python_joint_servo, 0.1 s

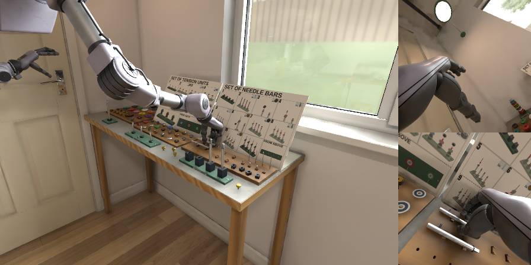R joints -12 39 81 32 -34 21, 398 -555 36, 3 9 -100, 94 -35 0, 22, tips 15 28 125, 22 66 125, 5 65 125, -11 40 66, -27 38 60. L joints -58 15 135 0 28 -1, 289 257 339, 92 -15 -37, -34 20 -92, 96, tips 15 12 123, 26 -105 124, 5 -106 125, -16 -106 122, -40 -102 103. Torso joints 662. Base. Camera -482 -909 434, 85 39 -35, 42 -91 1
right.servo_j([-0.211, 0.673, 1.408, 0.567, -0.595, 0.364])
right.gripper.move(0.022)
right.move_thumb(0.015, 0.028, 0.125)
right.move_index(0.022, 0.066, 0.125)
right.move_middle(0.005, 0.065, 0.125)
right.move_ring(-0.011, 0.040, 0.066)
right.move_little(-0.027, 0.038, 0.060)
left.servo_j([-1.004, 0.254, 2.355, 0.007, 0.496, -0.009])
left.gripper.move(0.096)
left.move_thumb(0.015, 0.012, 0.123)
left.move_index(0.026, -0.105, 0.124)
left.move_middle(0.005, -0.106, 0.125)
left.move_ring(-0.016, -0.106, 0.122)
left.move_little(-0.040, -0.102, 0.103)
torso.move(0.662)
base.move(0.000, 0.000, 0.000)

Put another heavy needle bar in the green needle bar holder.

right.servo_j([-0.205, 0.665, 1.393, 0.566, -0.588, 0.352])
right.move_index(0.023, 0.066, 0.125)
right.move_ring(-0.012, 0.040, 0.066)
left.servo_j([-1.003, 0.254, 2.355, 0.007, 0.496, -0.008])
